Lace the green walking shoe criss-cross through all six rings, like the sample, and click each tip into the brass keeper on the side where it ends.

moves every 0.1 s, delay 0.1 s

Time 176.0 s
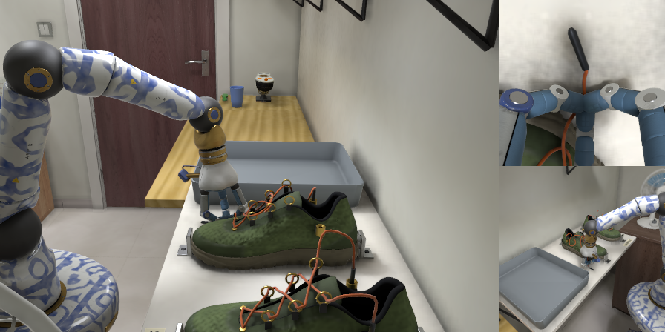C522 R494622463517598491582491556000t500496632i506505631m496506632e417531429

hold
Rt500518484i480487478m523483475
Rt500509490i488492487m514489485
Rt500495498i501499498m499497497
Rt500488501i508504501m491502501
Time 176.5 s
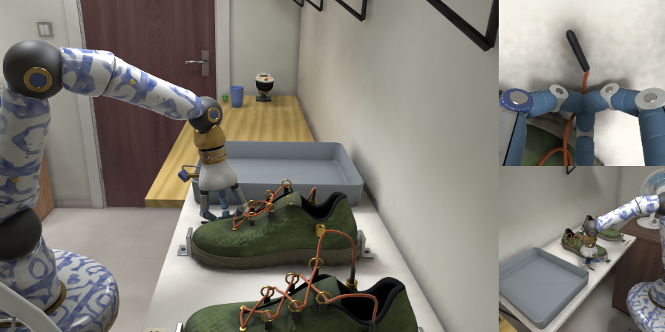C522 R494622463517598491582491556000t500494632i506503631m495506631e417531429

Rt500489501i509505502m490502501
Rt500492501i506504502
Rt500498500
Rm499501500
R500499500
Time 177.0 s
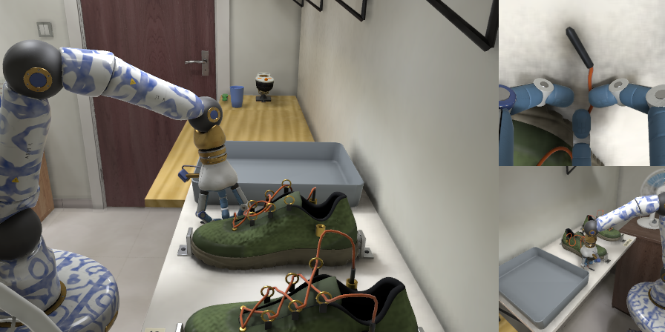C522 R494622463517598491582491556017t500483633i514508632m485508632e417531429

R499496500
R497494501
R493493503
R490495505
R491498505
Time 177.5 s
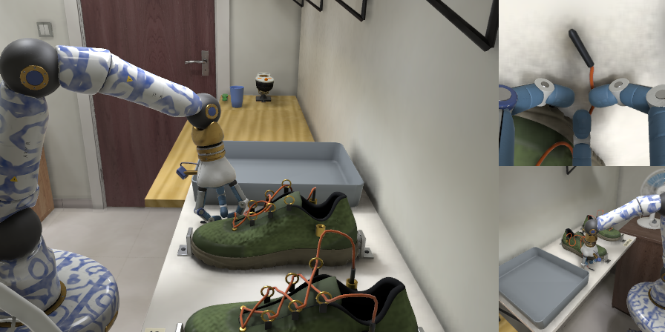C522 R492620463517598491582490556017t500484633i514508632m486508632e414530431

R494500503
hold
hold
hold
hold
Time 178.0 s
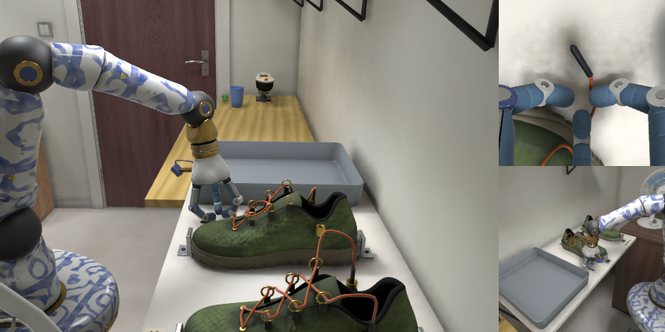C522 R489620465517598491582491556017t500484633i514508632m486508632e413530431

hold
hold
R499502502500496500500
R497504505500491500500
R496507506500488500500
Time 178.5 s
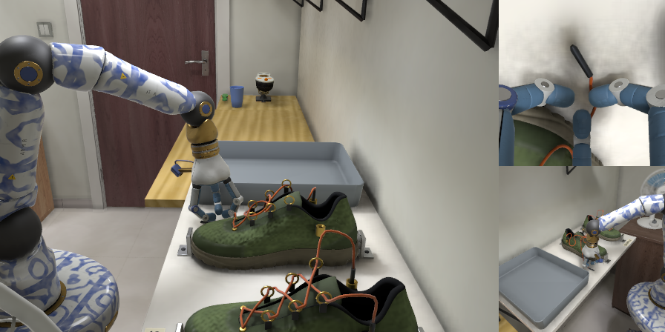C522 R489620465517598492580491559017t500484633i514508632m486508632e412529431

R496508506500487500500
R498509505501486500500
R499509503501486500500
R499507501500488501500
R500505501500490500500
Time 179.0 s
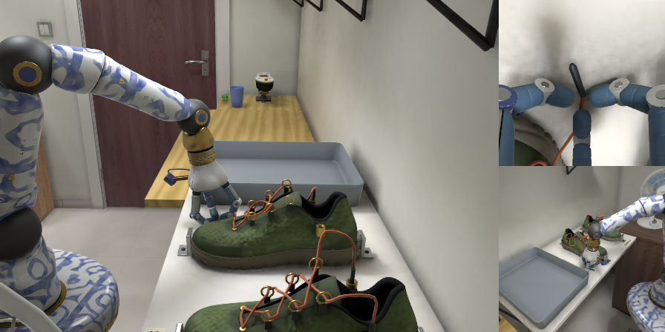C522 R488625468519598497563490577017t500484633i514508632m486508632e413530430

R500503500500493500500
hold
hold
Rt500502501i499499501m502499500
Rt500504501i497498501m504498500
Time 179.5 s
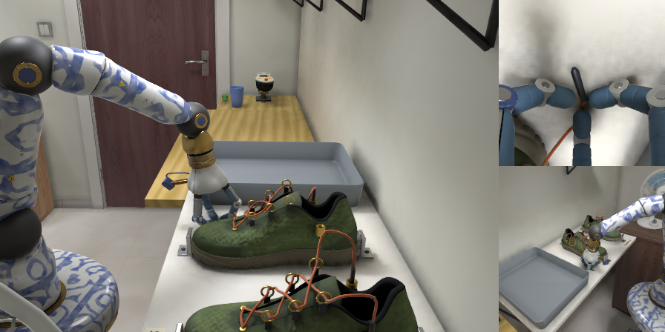C522 R488625468519598499556490582015t500485632i513508632m486508632e413530430

hold
Rt500503501i497497501m504498500
R500501500t500501499i498498499m503498498
Rt500502499i496497498m505497497
Rt500503498i496497497
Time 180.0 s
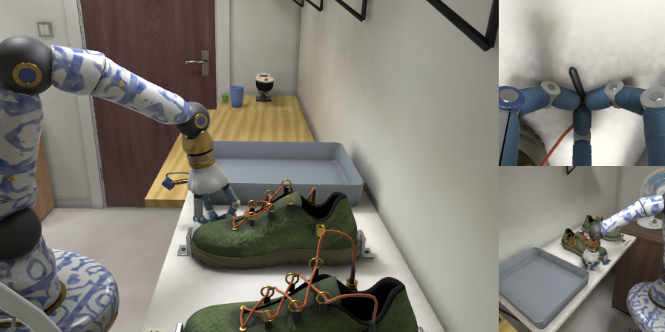C522 R488625468519598499556490582005t500489632i509506632m491505631e413530430

R500498499
R500495500
R500490500t500502500i498498499m500500501
R500487500t500501500i499498499m499500501
R500489500
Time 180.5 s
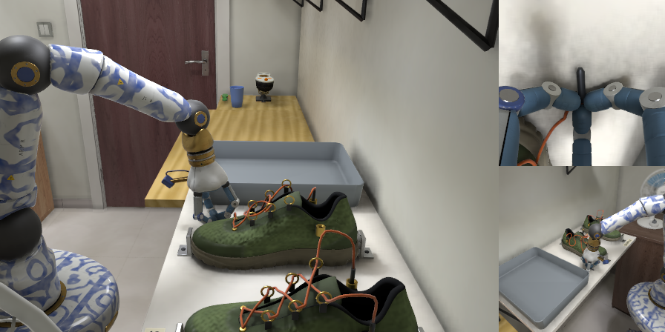C522 R488622468519598499557490582003t500490632i509506632m493504631e411529430

R500493500t500502499i498498499m501500500
hold
R500499500
hold
hold
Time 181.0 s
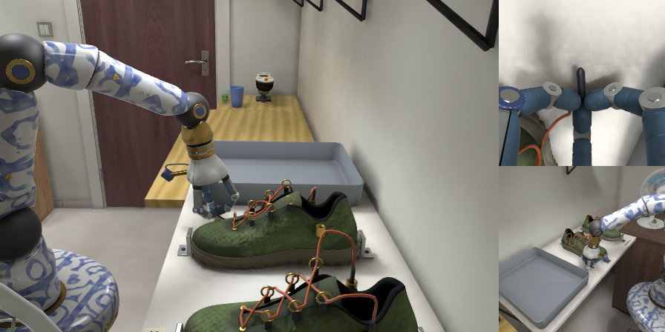C522 R488620468519598499557490582003t500490632i509506632m493504631e410529431

R501497499499494499500
R503493498498488498500
R505489496498484497500m500499500
R506486494498482497500
R507484493497482497500i499498499m499500500
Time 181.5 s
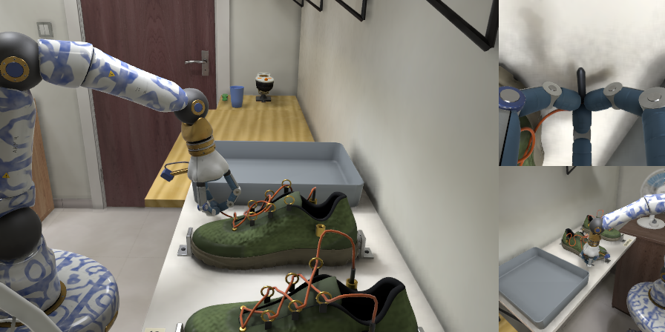C522 R490615466523597501534491594003t500490632i508506632m493504631e407528431

R508482491497481496500
R508483490497481496500
R508483489497481496500
R509484488497481497500i498498499m501500500
R509484488497482497500
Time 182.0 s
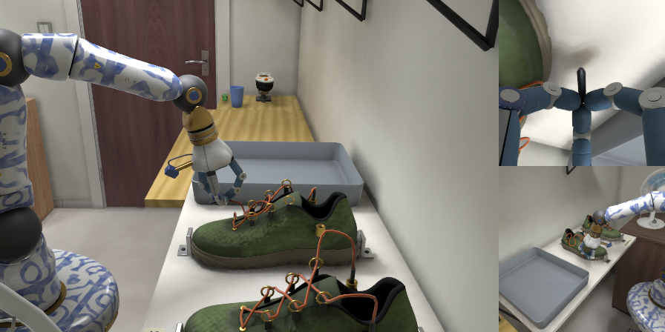C522 R495606461529596505502494600003t500490632i508506632m493504631e401527433

R508485487498482497500
R508485486498481497500
R509485486497481496500i499498499
R509485486497481496500t500501500m499500500
R509486487497482496500
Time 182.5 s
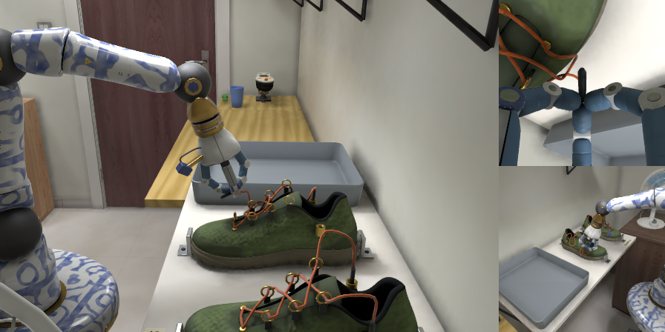C522 R500597453532594512464501593003t500490632i508506633m493504631e400527433

R510487486497482497500e505501488
R511488485497481497500e508502483
R512488485498481496500i500498500m500501501
R512488486498481496500
R514489486497482496500
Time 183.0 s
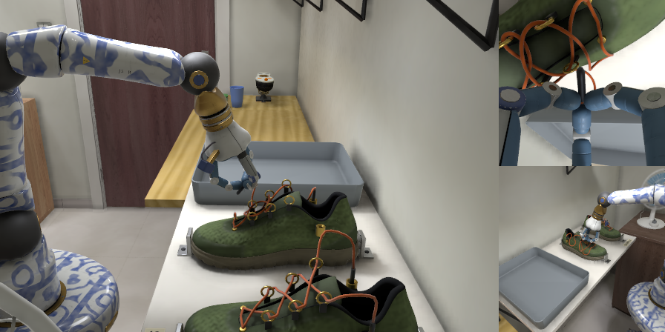C522 R506591447533592518437507577004t500490633i509506633m492505632e404528425

R516492486497482496500
R517494488498482497500
R519497490498482497500
R520500492497482496500
R518502493498483496500
